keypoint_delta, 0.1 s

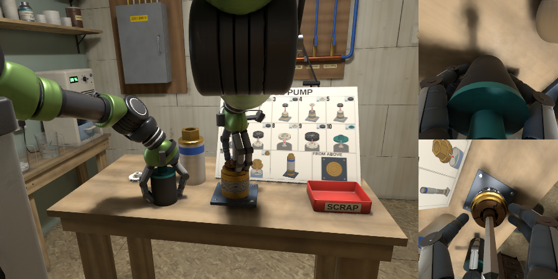R 56 274 705, 0 100 0, 37 0 -93, 70, tips 0 -44 145, 12 43 147, -12 43 147. L -135 356 692, 0 100 0, 97 0 24, 60, tips 0 38 145, 12 -39 147, -12 -38 146. Base. Camera 1177, -1 29 96, 100 4 0

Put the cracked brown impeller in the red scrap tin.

R500501501509499478493499521t500512500i500488500m500488500 L500500500487500496513500502t500500500i500500500m500500500 B500500500
